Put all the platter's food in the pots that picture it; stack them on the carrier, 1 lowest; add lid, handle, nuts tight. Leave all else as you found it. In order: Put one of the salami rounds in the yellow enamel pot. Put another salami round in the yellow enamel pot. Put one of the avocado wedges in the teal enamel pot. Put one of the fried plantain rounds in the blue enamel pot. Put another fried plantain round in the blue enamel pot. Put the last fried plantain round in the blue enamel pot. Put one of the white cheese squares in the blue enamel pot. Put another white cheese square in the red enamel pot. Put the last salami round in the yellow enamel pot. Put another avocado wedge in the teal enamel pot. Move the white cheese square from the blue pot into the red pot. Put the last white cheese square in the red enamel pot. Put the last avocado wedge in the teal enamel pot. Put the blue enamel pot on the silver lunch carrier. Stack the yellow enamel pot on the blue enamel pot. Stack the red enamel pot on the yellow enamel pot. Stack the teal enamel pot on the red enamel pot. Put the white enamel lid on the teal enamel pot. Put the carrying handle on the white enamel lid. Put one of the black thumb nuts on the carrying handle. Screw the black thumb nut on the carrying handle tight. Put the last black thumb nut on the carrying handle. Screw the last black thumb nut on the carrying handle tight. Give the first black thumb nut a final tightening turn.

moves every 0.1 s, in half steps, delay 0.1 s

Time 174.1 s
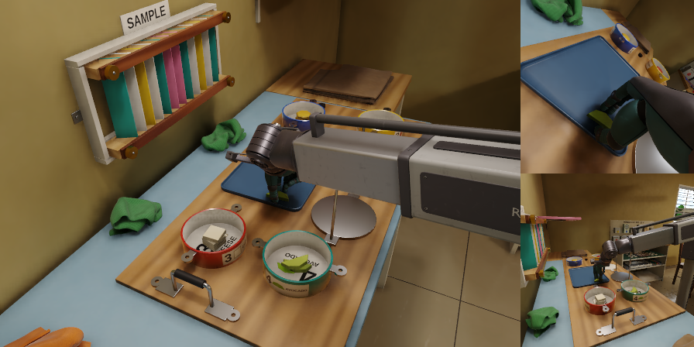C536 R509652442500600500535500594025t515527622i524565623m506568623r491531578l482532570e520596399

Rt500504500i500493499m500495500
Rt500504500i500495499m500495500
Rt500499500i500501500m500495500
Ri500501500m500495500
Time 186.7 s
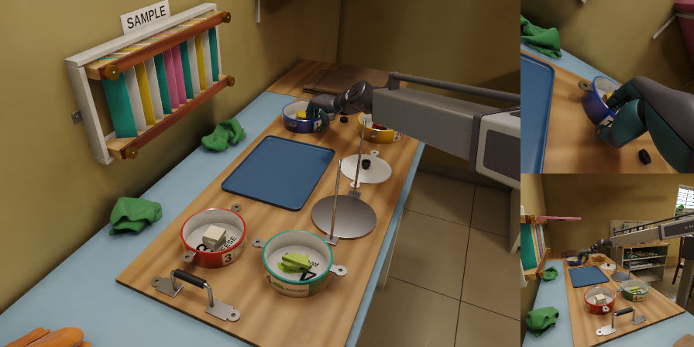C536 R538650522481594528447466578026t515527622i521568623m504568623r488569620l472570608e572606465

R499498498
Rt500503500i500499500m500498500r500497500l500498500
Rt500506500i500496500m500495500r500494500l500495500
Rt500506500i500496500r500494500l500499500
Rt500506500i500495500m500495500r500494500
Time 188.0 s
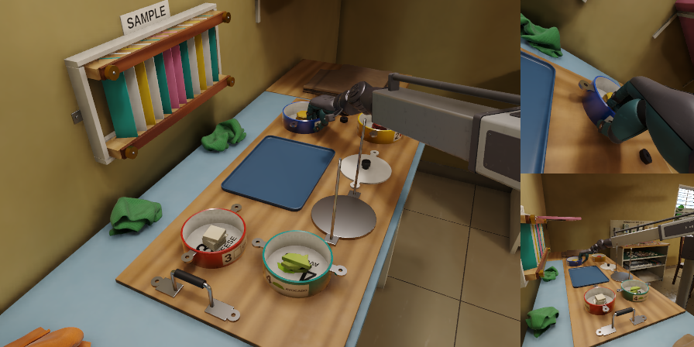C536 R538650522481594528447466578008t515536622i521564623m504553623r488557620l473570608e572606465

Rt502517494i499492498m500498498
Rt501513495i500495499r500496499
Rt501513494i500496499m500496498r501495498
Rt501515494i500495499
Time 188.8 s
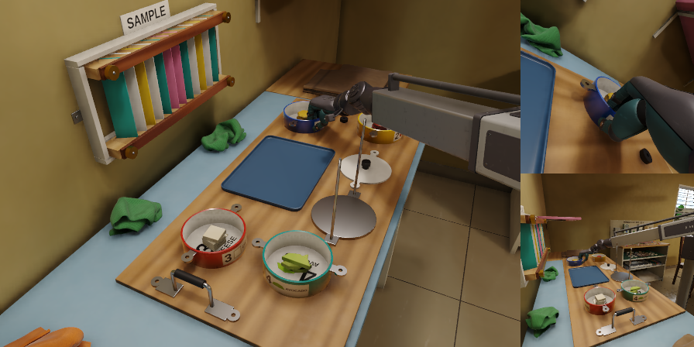C536 R538650522481594528447466578002t516540621i521561622m504554622r487556620l472569608e572606465

hold
Rt500510496
R499496498
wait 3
R497472497
R495446494
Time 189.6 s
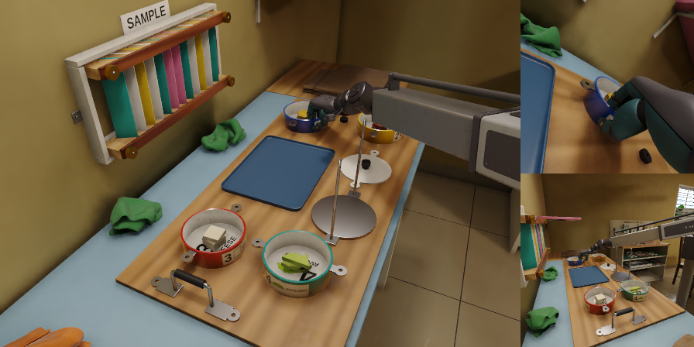C536 R538648523481594528447466578003t516540621i521562622m504554622r487556619l472569608e572604465

R487434476
R479432457t500512495i500494499m500497499l500499500
R470430438t500514494i500493498m500496498
R463430427t501516493i500491498
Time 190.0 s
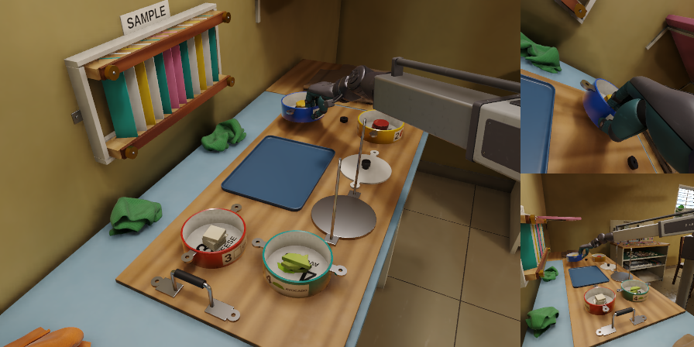C536 R535636516481594528447466578004t516540621i521563623m504554622r487556619l472569608e570595461

R459430422l500499500
R460430423i500494499
R461432422
R460432421
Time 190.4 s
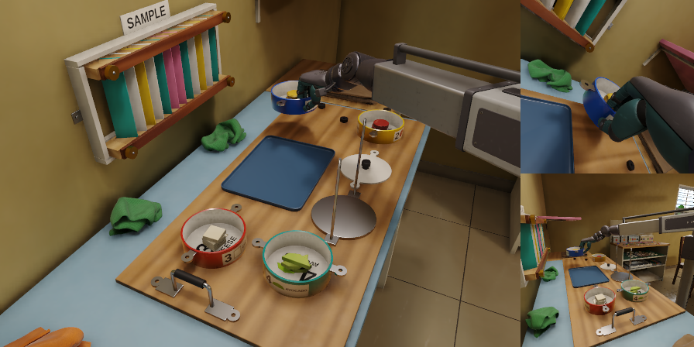C536 R526619498481594528447466578003t516540621i521562623m504554622r487556619l472568608e563579441

R460432421i499492498l500499500
R460430423
R460430423
R461434425
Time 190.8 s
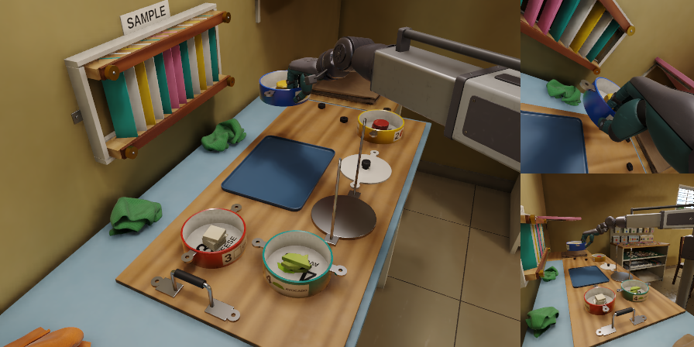C536 R518604481481594528447466578002t515540621i521561622m504554622r488556619l472567608e557566425

R465442435
R474456451
R486476472
R494490490
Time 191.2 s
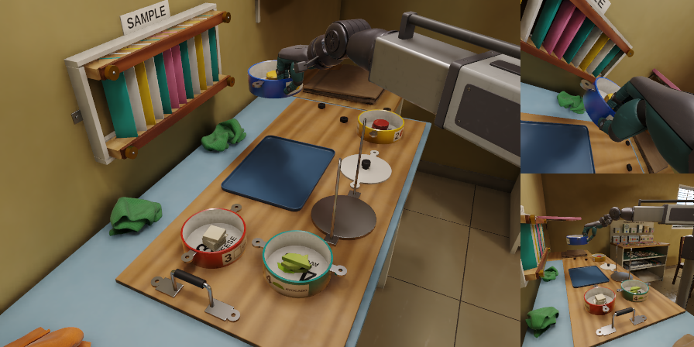C536 R513596471481594528447466578002t515540621i520561622m504554622r488556619l472567608e553559416

hold
hold
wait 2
R497500500
R498502501
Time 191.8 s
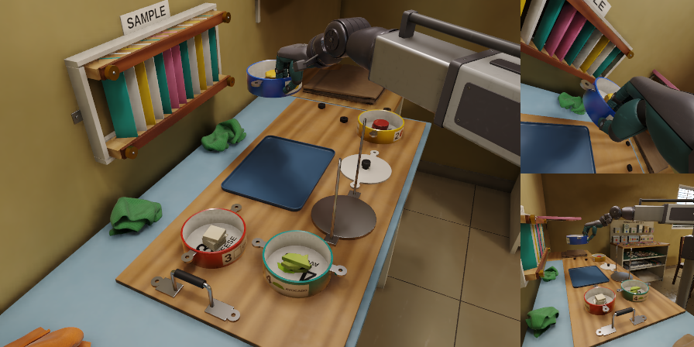C536 R513595470481594528447466578002t515540621i520561622m504554622r488556619l472567608e553558415

hold
R499498498t500516493i500494498l500499500
hold
hold
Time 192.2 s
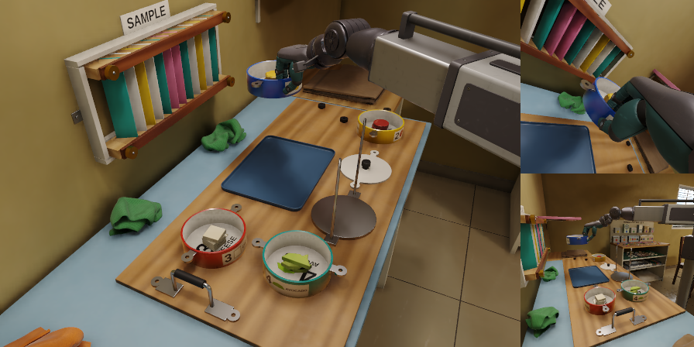C536 R513596471481594528447466578002t515540621i520561622m504554622r488556619l472567608e553559416

B497500500
B488501500
B476502500
B464503500
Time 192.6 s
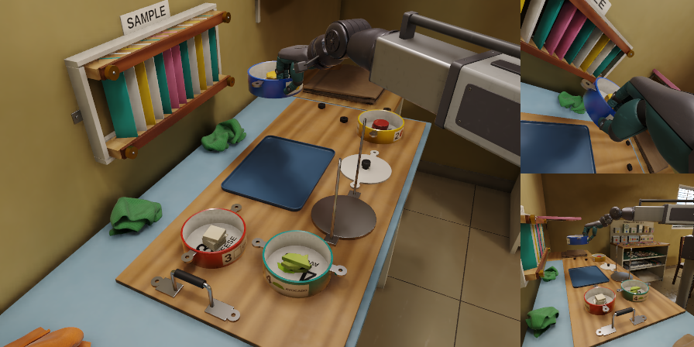C536 R515596470481594528447466578002t515540621i520561622m504554622r488556619l472567608e558559415

B453504500
B445504500
B440505500
B437505501
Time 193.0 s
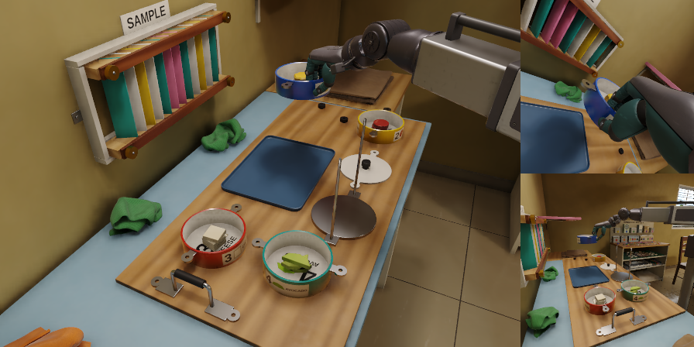C536 R537596467481594528447466578002t515540621i520561622m504554622r488556619l473567608e580559412

B437505501
B440505500
B445505500
B453504500
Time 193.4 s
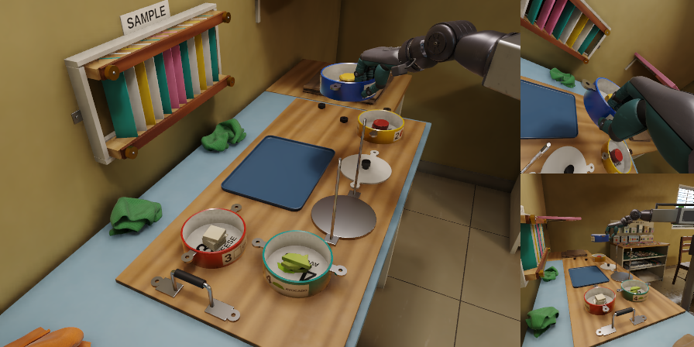C536 R564595463481594528447466578002t515540621i520561622m504554622r488556619l473566608e606559408

B463503500
B475502500
B487501500
hold
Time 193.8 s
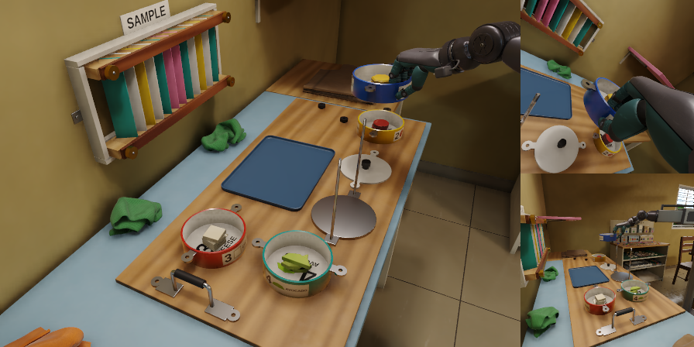C536 R578595461481594528447466578002t515540621i520561622m504554622r488556619l473566608e617559406

hold
hold
hold
Rt499515493m500496498l500499500
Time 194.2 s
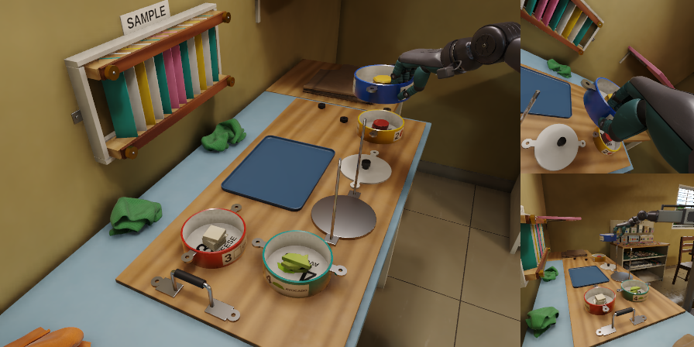C536 R577596461481594528447466578002t515540621i520561622m504554622r488556619l473566608e618559406

hold
hold
R486484475
R474472449
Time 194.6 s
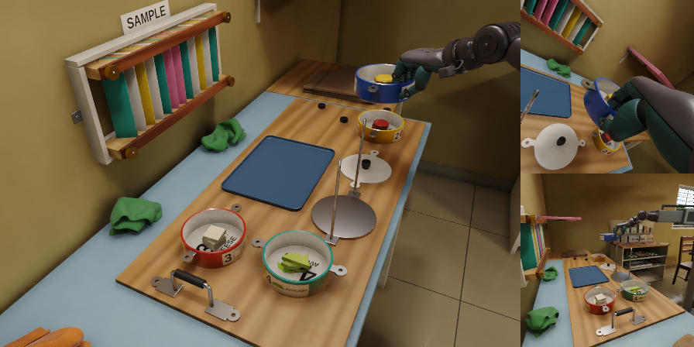C536 R577595459481594528447466578002t515541621i520561622m504554622r488555619l473566608e617558404

R464466425
R458468415
R454476407
R453486406
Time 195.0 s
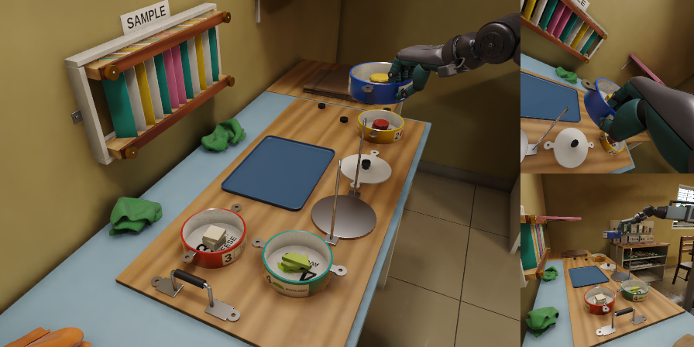C536 R569588442481594528447466578002t515541621i520561622m504554622r488556619l473566608e611553389

R453494406501502502500
R453500406
R453508406
R455512409
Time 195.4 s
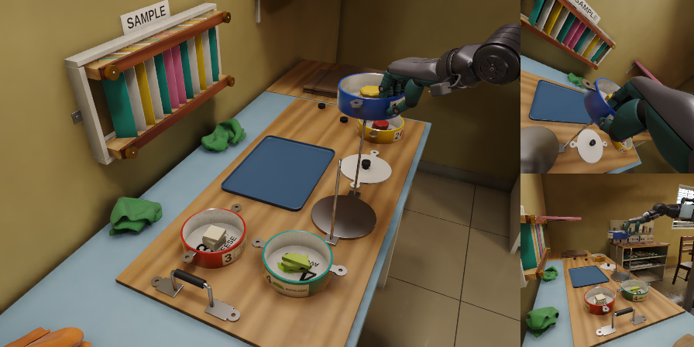C536 R559589421481594529448465578002t515541621i520561622m504554622r488555619l473566608e604553370

R462514422r500499500l500498500
R471512443
R484508469
R494502490
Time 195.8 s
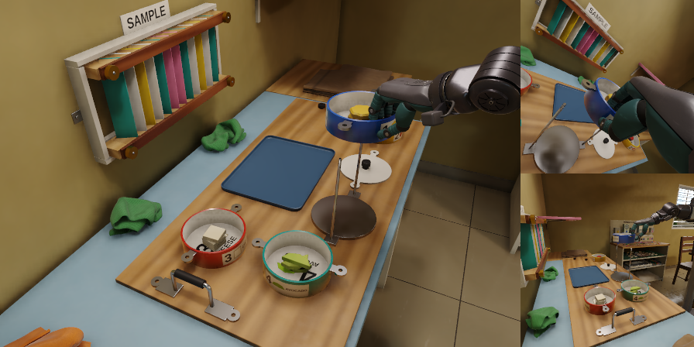C536 R553591409481594529448465578002t515541621i520561622m504554622r487556620l473565608e600556360

Rr500498499l499498500
hold
hold
hold
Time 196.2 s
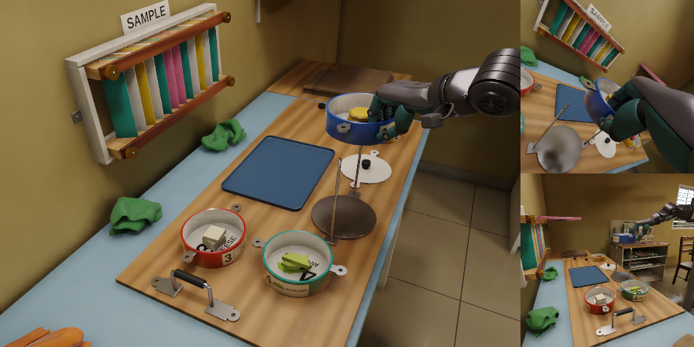C536 R553591409481594528448466578002t515541621i520561622m504554622r487555619l472564608e600556360

R497502500503494500500
R497506500503488500500
R497510500501486502500t498515494i501494499r500499500l500498500
R498516501501488502500
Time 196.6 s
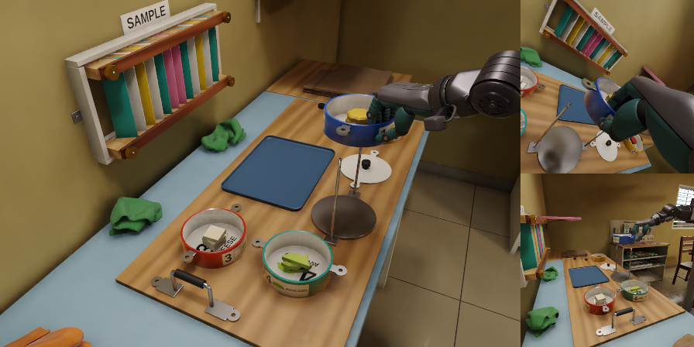C536 R552593409479594528443465574002t515541621i521561622m504554622r487555619l472564608e602557361

R497530500503492503500
R499542498t499515493l500497500
R499546498
R500540500502500499500
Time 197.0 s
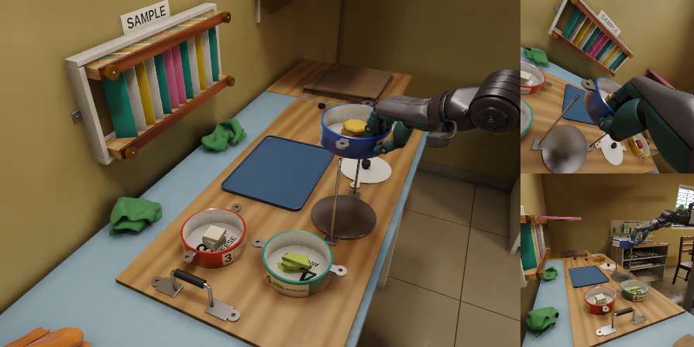C536 R552601409477593528441464572002t515540622i522561622m504554622r487555619l472563608e603564362

R500524500l500496500
hold
Rr501498499
hold
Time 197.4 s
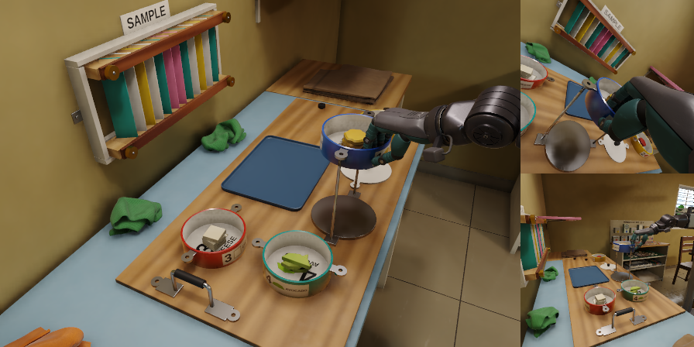C536 R552604409477593528440464572002t515540621i522561622m504553622r487554619l472561608e603567362

R497498500500500500500
R497496500499498498500
R496496501496496498500
R497496503496496498500
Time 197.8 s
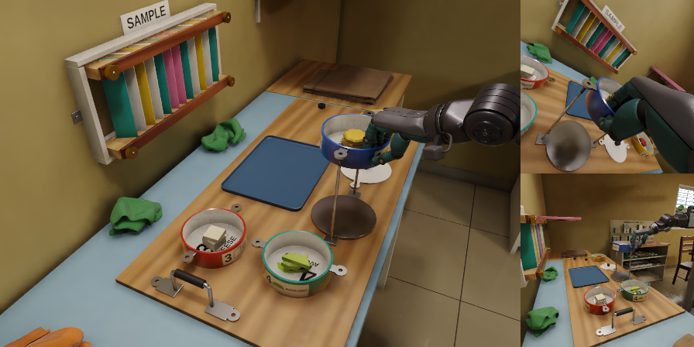C536 R552604409478594525439466572002t515540621i522561622m504553622r488554619l473561608e602566363

R497496503496496498500
hold
hold
R499498498500500500500
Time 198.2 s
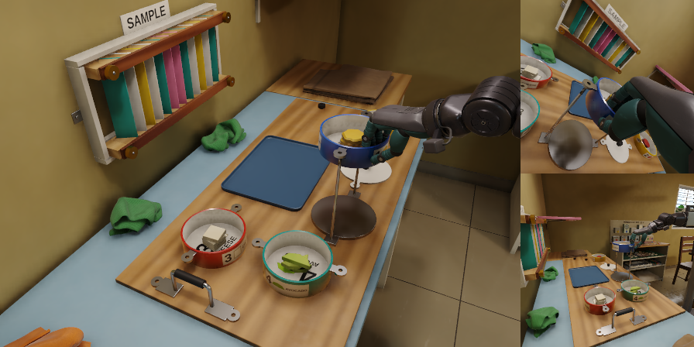C536 R552604409478595523438468571002t515540621i522561622m504553622r488554619l473561608e602565364

hold
hold
R500504500502498499500
R501508502
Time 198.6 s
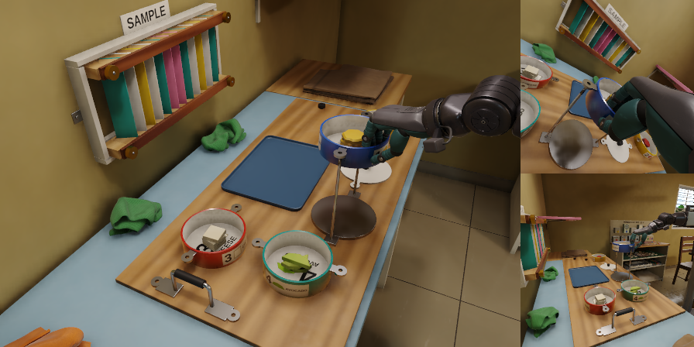C536 R552604409479595522437469571002t515540621i522561622m504553622r488554619l473561608e602565365

R500510500
R500510500
R499510498
R499510498
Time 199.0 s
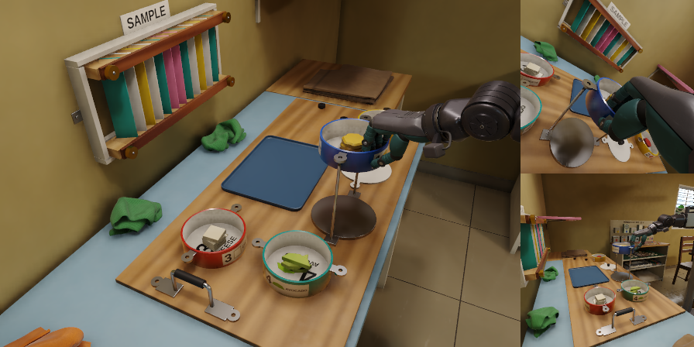C536 R552607409479595522437469571002t515540621i522561622m504553622r488554619l473561608e602567365

R499510498
R500510500
R498506501500500500500
hold
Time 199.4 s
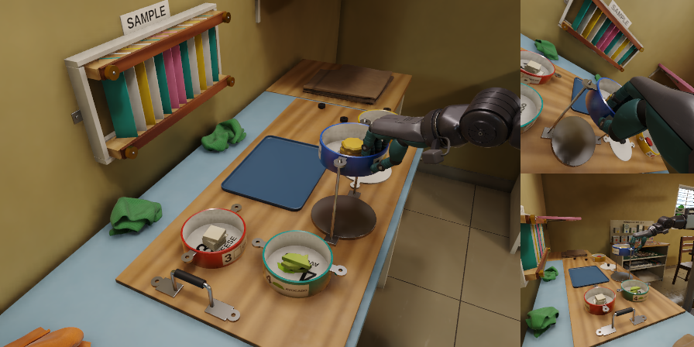C536 R552609409479595522437469571002t515540621i522561622m504553622r488554619l473561608e602568365

hold
hold
R499512498
R499530498
R499548498
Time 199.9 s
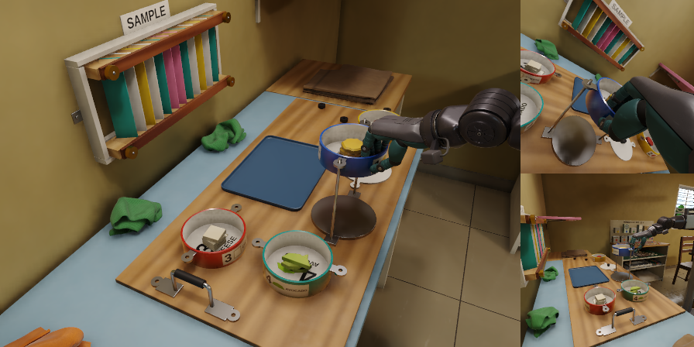C536 R552611409479595522437470571002t515540621i522561622m504553622r488554619l473560608e602571365

R499558498t498516492m501498499r499500500l500498500
R499564498
R499568498
R499570498
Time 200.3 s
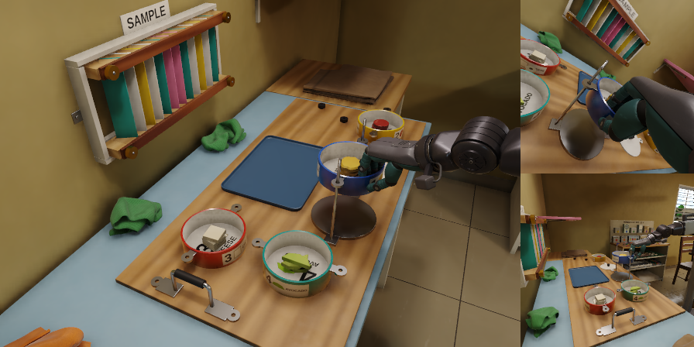C536 R552624409479595522437469571002t515540621i522561622m505554622r487554619l473560608e602583365

R499570498
R500568500
R500564500
R500550500
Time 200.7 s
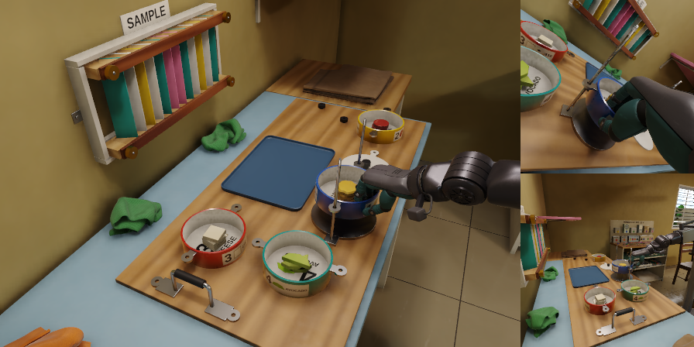C536 R552640409479595522437469571002t515541621i522561622m505554622r487554619l473560608e602595365

R499534498500498500500
R499522498
R500516500
R500510500
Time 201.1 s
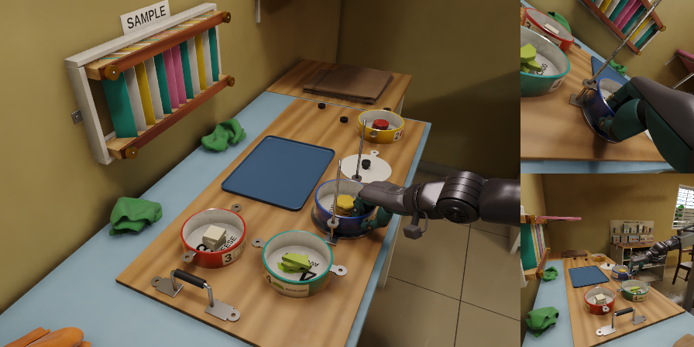C536 R552647409479595522436470571001t515541621i522561622m505554622r487554619l473560608e601600366

Rt499511495i499495498m500498499
Rt499504499i500498500m500499500l500499500
Rt500499500i501500500m500501500l500501500
Ri501500500r500501500
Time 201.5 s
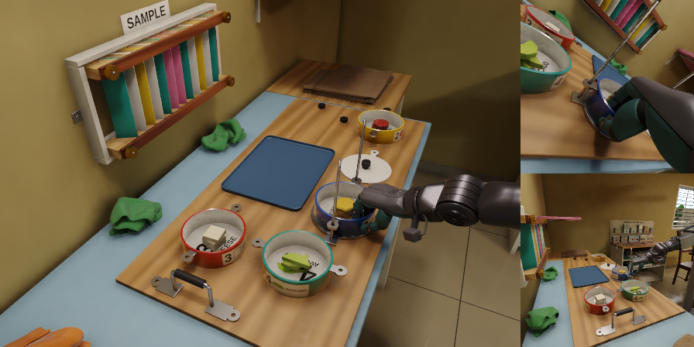C536 R552648409479595522436470570003t515540621i521562623m505554622r487554619l473560608e601600366

Rt500499500i500500499m500501500r500502500l500502500
Ri500501500m500502500r500502500l500501500
Rt499497500i500502500m500503500r500504500
Rt499490500i500508500m500509500r500507500l500506500
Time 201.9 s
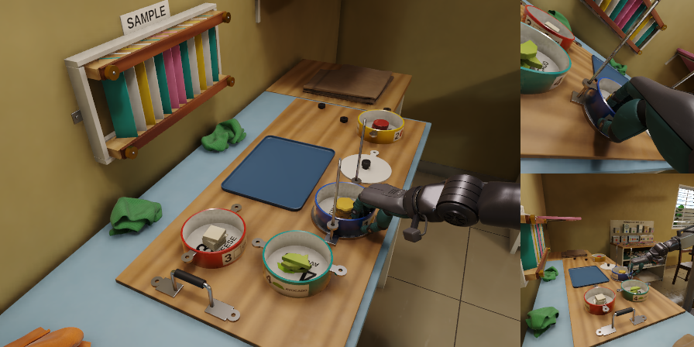C536 R552648409479595522436469571006t516538621i522564623m505556622r487556619l473562608e602601366

Rt499489500i499509500m500511501r500508500l499509500
Rr500509500
Ri500502500l500503500
Ri500499500m499502500
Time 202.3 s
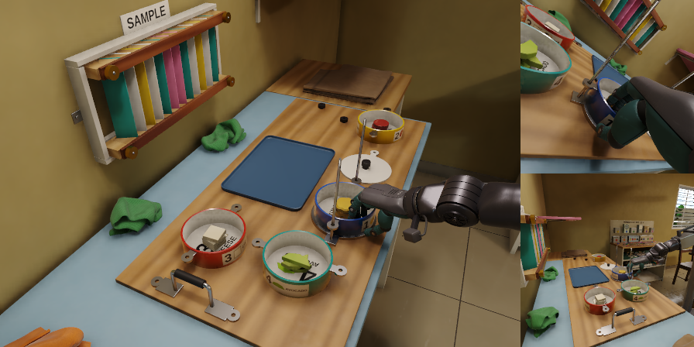C536 R552648409478595522436469570026t515528621i521573623m505566623r487565619l472570608e602601366

Ri500498500
Ri500497500l499501500
Rt501500501i500497500
Ri500497500
Rl500501500
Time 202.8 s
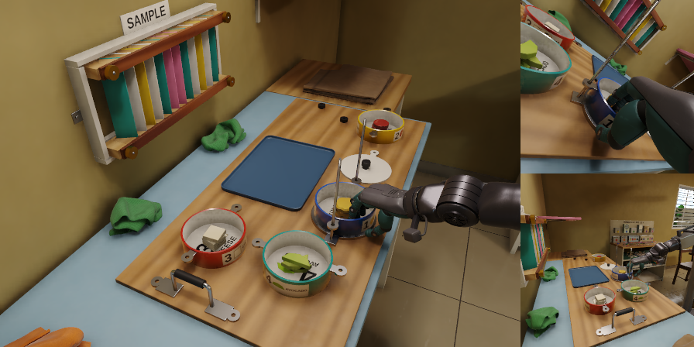C536 R552648409478595522436469570026t515527622i521569623m504568623r487568619l472572608e602601366

R499496498
R499474498
R498450501
R502434506
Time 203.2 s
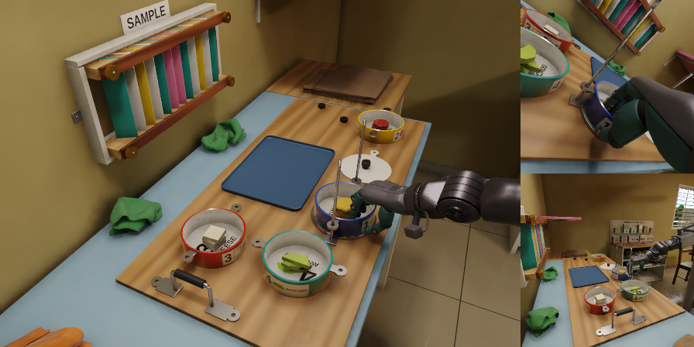C536 R552642409478595522436469570026t515527622i521568623m504568623r487568619l472572608e602596366

R510434515
R533458541500502500500
R555486566
R565500578
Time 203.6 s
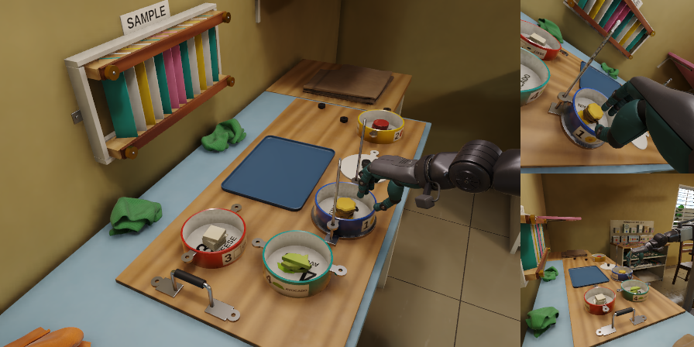C536 R559633417479595522437469571026t515527622i521568623m504568623r487568619l472572608e608588372

R567500580501500502500
R565502581503502500500
R561502582
R556504586
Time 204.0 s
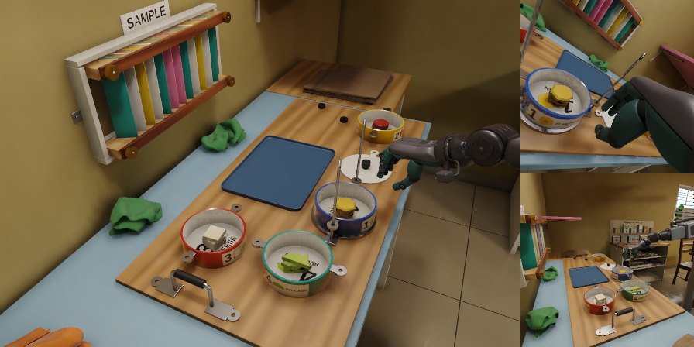C536 R573633435478595523437469571026t515527622i521568623m504568623r487568619l472572608e619589386

R550504589503500500500
R543506592
R537506595
R531508597502502499500
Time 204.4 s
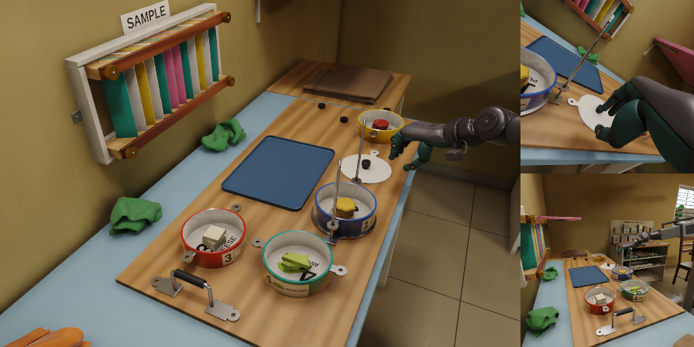C536 R584634455478595523437468571026t515527622i521568623m504568623r487568619l472572608e626591404

R527508598
R524508598503502500500
R523510597
R523510597
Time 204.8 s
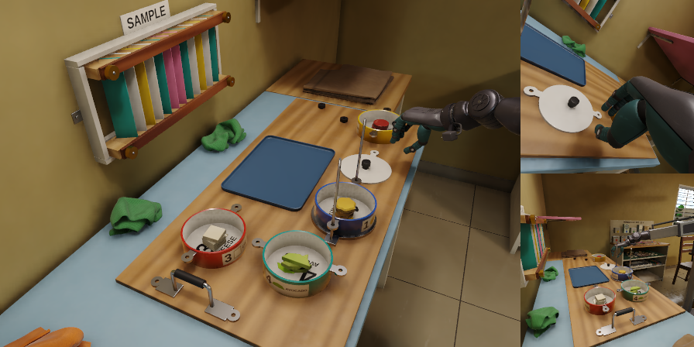C536 R590636476478594524438467571026t515527622i521568623m504568623r487568619l472572608e630593424

R521510598
R523510599503502500500
R522508595
R517506581
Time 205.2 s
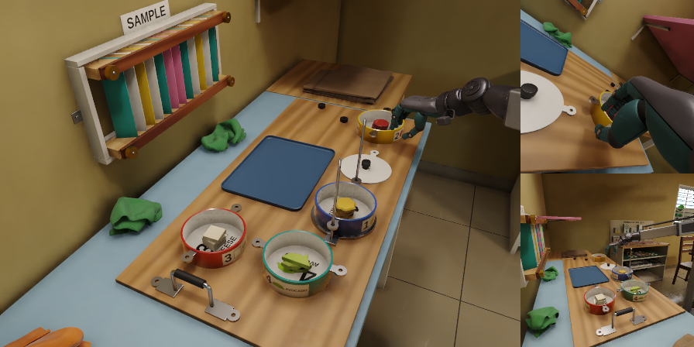C536 R594638496478594525438467571026t515527622i521568623m504568623r487568619l472572608e633595440

R513504560
R506502532
hold
hold
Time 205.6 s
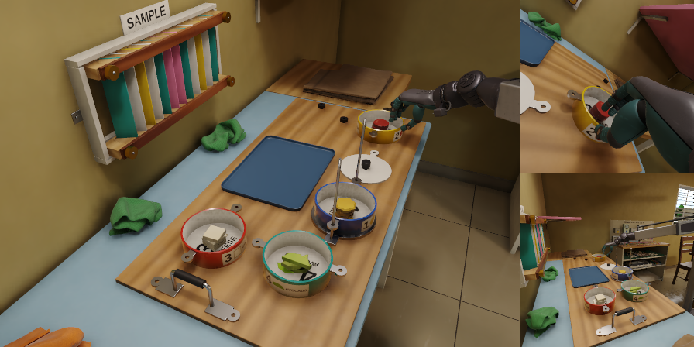C536 R597639507478594525438466571026t515527622i521568623m504568623r487568619l472572608e635597453

hold
hold
hold
R497510497
R497522497
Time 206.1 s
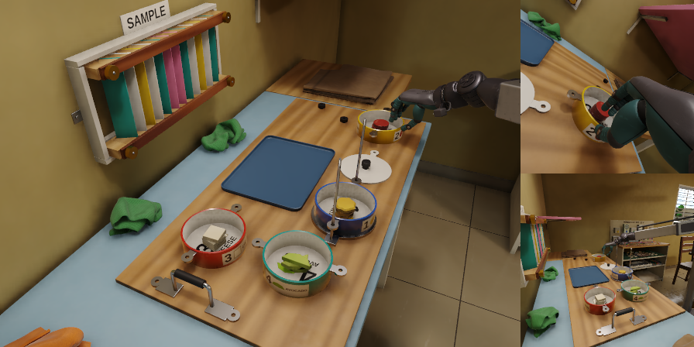C536 R597640506478594526438466571026t515527622i521568623m504568623r487568619l472572608e635597453

R497534497
R499538498
R497534500
R499526498
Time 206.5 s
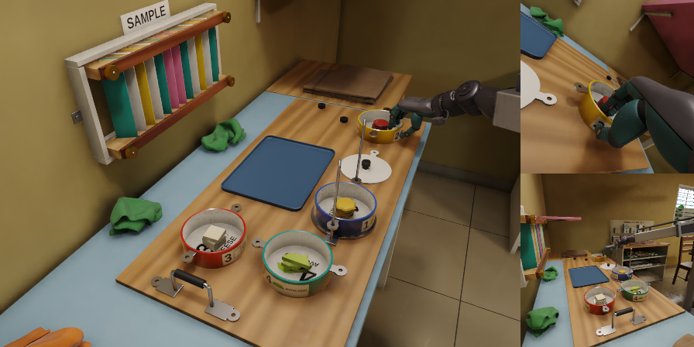C536 R597647506478594526438466571026t515527622i521568623m504568623r487568619l472572608e635604453

R497514497
hold
hold
Rt500502500i500499500m500498500l500501500
Rt500506500i500496500m500495500r500496500l500498500
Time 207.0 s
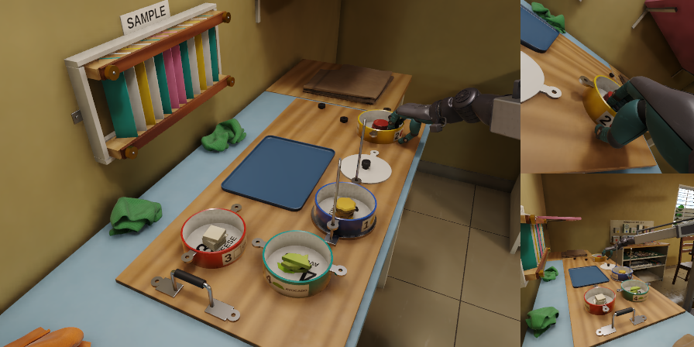C536 R596650506478594526438466571026t515527622i521568623m504568623r487568619l472572608e635606453

hold
Rt500505500i500496500m500495500l500497500
Rt500505500i500496500m500495500r500496500l500502500
Ri500495499m500495500
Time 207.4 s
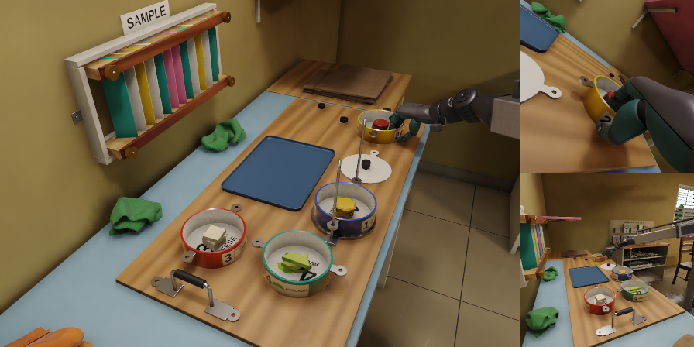C536 R596650506478594526438466571014t515533622i521564623m504562623r487564619l472571608e635606453

Rt500504500i499500500m500495500r500496500
Rt500505500i500501500m500495500r500496500l500501500
Rm500495500r500496500l500502500
Rt499505500m500495500r500496500
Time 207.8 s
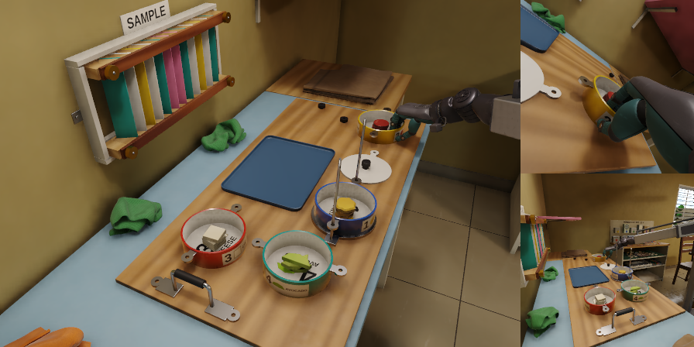C536 R597650506478594526438466571006t516538623i521563623m504556623r487559619l472574608e635606453

Rt500504498i500498500m500499500r501500500
Rt501511495i500494499m501498498r501499500
Rt502517491i499491498m501496497r501497499l500499500
hold
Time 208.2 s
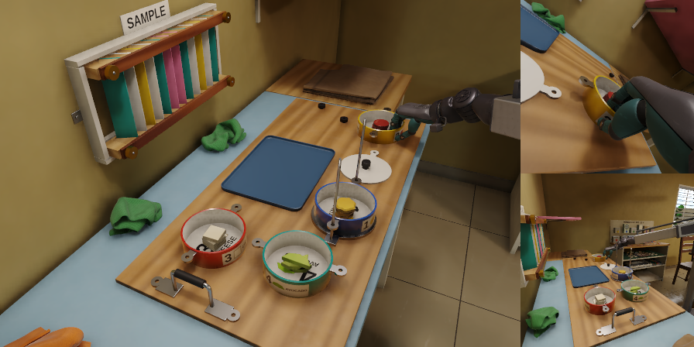C536 R596650506478594526438466571002t516540622i521562623m504554623r488559620l472575608e635606453

Rt502516493i500491498m500495498
R499498498501500502500i500492498l500498500
Rl500497500
Rt501511496i500496499m500497499
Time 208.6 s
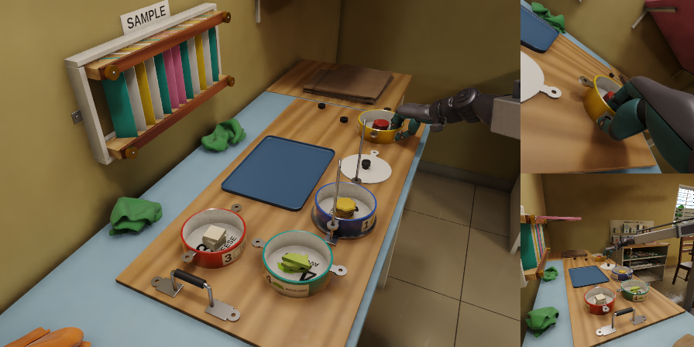C536 R597650506477594526439466571001t516541622i521560622m504553623r488558619l472572608e635606453

Rt501512495l500498500
R499496498l500497500
R499478498
R497460497
